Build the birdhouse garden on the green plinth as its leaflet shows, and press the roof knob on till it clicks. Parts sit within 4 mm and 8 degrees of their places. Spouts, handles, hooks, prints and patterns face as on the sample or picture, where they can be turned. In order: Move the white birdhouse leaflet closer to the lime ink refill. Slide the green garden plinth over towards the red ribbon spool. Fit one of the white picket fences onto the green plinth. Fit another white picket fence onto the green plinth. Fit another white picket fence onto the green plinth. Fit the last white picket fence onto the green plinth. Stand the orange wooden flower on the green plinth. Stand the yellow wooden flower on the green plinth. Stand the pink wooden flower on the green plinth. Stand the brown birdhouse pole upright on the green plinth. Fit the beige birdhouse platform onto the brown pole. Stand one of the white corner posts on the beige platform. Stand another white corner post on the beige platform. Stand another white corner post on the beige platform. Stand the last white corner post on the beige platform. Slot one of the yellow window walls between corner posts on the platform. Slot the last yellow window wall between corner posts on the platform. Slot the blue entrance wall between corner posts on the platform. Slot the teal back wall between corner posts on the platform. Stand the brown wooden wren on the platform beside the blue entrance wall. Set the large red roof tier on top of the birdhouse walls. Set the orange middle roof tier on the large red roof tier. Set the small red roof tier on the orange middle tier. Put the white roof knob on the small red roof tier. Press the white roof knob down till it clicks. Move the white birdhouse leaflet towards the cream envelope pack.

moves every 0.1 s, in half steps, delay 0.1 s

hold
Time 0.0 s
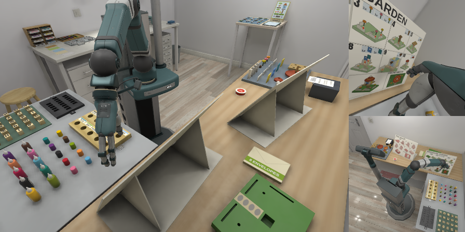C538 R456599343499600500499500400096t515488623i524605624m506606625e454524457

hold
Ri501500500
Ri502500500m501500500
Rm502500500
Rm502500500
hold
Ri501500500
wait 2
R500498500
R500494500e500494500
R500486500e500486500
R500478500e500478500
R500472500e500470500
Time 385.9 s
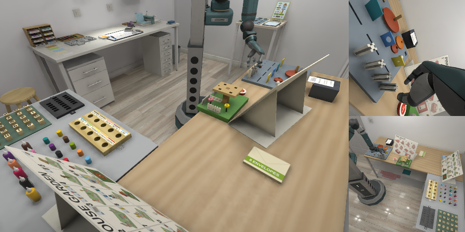C538 R616614514469587463576500436015t515526624i515568625m506543574e603480566

R507508504
R503504503500498500500
hold
R500500500500500500500
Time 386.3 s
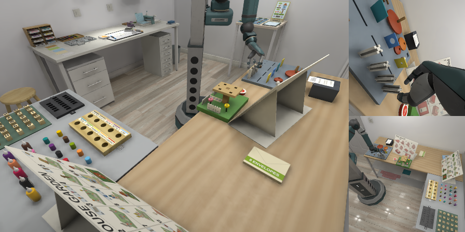C538 R616615514469587462577500437015t515526624i515568625m506543574e603481565

hold
hold
R498512499497498501500
R497522501
R497524501497498501500
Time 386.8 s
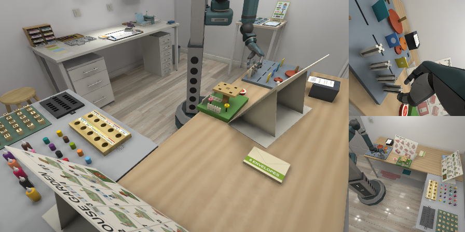C538 R616618514469587461578500437015t515526624i515568625m506543574e604483564

R498520499
R500512500
hold
hold
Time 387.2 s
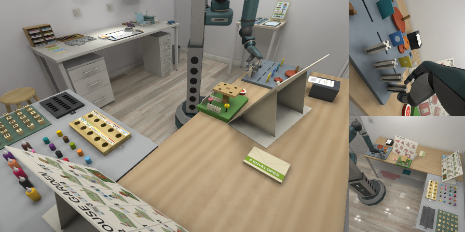C538 R616620514468586460578500438015t515526624i515568625m506543574e604486562

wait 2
Rt500505500i500495500
hold
Ri500495500
Rt500504500i500495500
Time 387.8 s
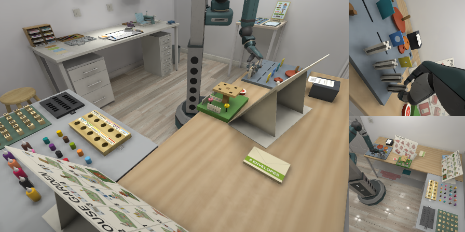C538 R616620514468586460578500438009t515530624i515564625m506543574e604486562

Ri500495500
Rt500503500i501495500
Rt500504500i501494500
Ri501496499
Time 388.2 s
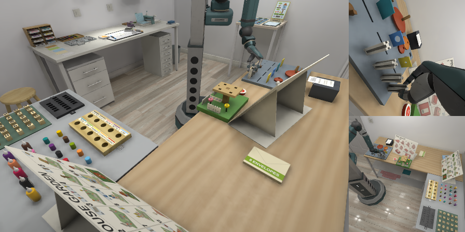C538 R616620514468586460578500438005t515532624i516560626m506543574e604486562

Rt501510497i501490496m500500497
Rt502516494i503485493
Rt502517493i503484493m500500497
Rt502518494i503483494m500500497
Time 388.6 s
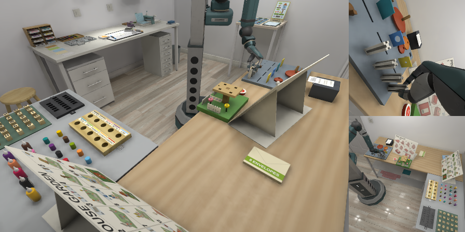C538 R616620514468586460578500438002t515533624i517558625m506543572e604486562

Rt502518494m500500497
Ri502482493m500500497
Rm500500497
Rm500500497
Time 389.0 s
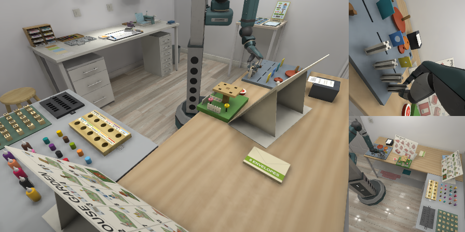C538 R616620514468586460578500438002t515534624i516558625m506544568e604486562

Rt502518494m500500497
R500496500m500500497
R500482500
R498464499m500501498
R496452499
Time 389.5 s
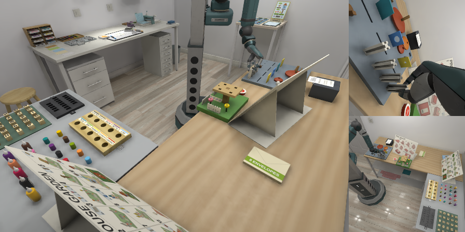C538 R616618514468586460578500438002t515534624i516558625m507544565e604482564

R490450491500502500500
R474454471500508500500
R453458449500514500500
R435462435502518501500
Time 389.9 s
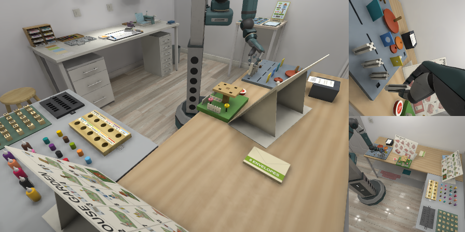C538 R612608510467586461576500435003t515534624i516558625m507545564e599475569

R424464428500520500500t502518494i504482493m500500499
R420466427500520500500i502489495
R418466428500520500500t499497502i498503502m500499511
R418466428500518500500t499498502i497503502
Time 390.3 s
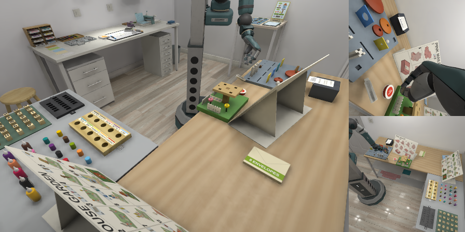C538 R597600495462586467566500425000t516541622i519550623m507545563e590473569

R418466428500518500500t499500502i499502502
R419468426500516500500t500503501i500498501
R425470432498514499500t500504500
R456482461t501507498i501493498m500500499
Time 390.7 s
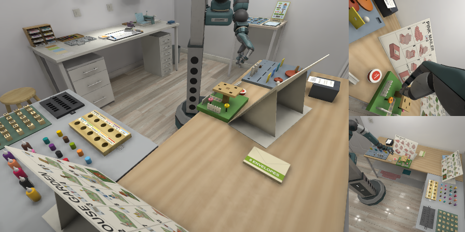C538 R580593480458587472556500417000t515540625i516553626m507544574e582474567

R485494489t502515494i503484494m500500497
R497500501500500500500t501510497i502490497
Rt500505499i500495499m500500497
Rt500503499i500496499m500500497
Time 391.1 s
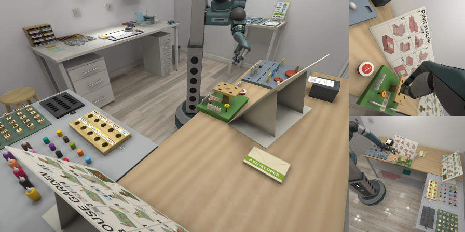C538 R576592477458587473554500416000t515542624i517552626m507544572e581474567

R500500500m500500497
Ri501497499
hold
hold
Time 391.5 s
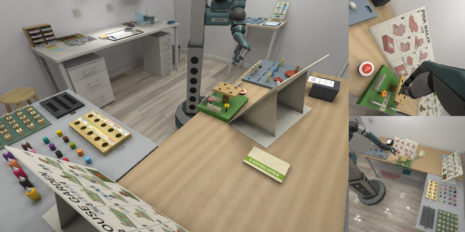C538 R576592477458587473554500416000t515541624i517552626m507544568e581474567

R508510509500498500500t500501499i500500499m500500501
R517522520499496502500t500492500i499509501m500500503
R528536532497492503500t500484500i498518501m500500505
R537548541497488503500t500484500i498516500m500500505
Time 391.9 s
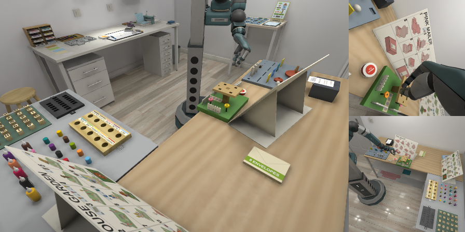C538 R579596481458586471556500417002t515535624i516560626m507544571e583475566

R543560549496486505500m500500502
R546570554496486505500t500496500m500500501
R546574554497486503500i500501500
R544574552497486503500
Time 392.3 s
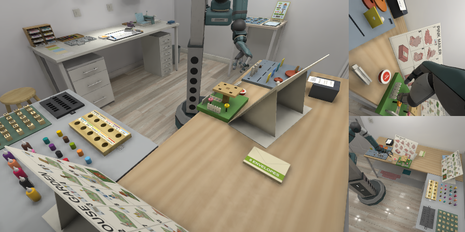C538 R589610491458584465564500423017t515524624i515570626m507544574e587482561

R538570546499488504500
R532562537499490504500
R521546526497492501500
R512532514
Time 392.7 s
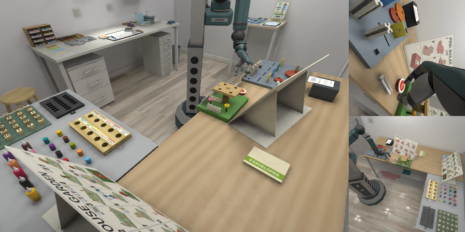C538 R595623499459582460570500428017t515525624i515570626m507544574e592491556

R506518506500498500500
R503510503
hold
hold
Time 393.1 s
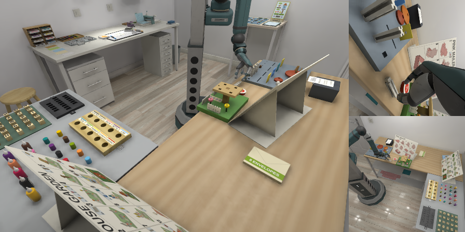C538 R596626500459582460570500429017t515525624i515570626m507544574e593493555

Rt500501500
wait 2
R499512497
R499526497
R498536499
R498536499
